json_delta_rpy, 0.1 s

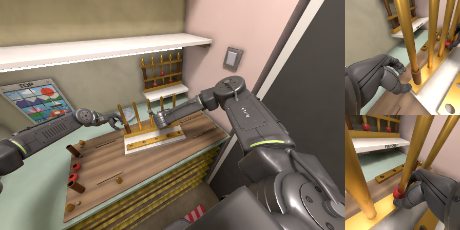R 604 -222 82, 44 18 -88, 39 -92 1, 32, tips 13 16 105, 20 60 105, 5 61 105, -8 36 47, -18 35 42. L 652 15 117, -19 -37 -91, -87 50 -2, 33, tips 13 -16 104, 20 -62 105, 6 -62 105, -8 -34 55, -18 -33 50. Base. Camera 130 -39 594, 66 -34 -67, -46 -89 0

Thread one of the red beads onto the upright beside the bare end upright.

{"right": {"grip": 0.51, "thumb": {"thumb_x": 0.0, "thumb_y": -1.7, "thumb_z": 0.0}, "index": {"index_x": 0.0, "index_y": 2.2, "index_z": 0.0}, "middle": {"middle_x": 0.0, "middle_y": 2.6, "middle_z": 0.0}, "ring": {"ring_x": 0.1, "ring_y": -0.7, "ring_z": 2.0}, "little": {"little_x": 0.3, "little_y": -1.5, "little_z": 1.6}}}
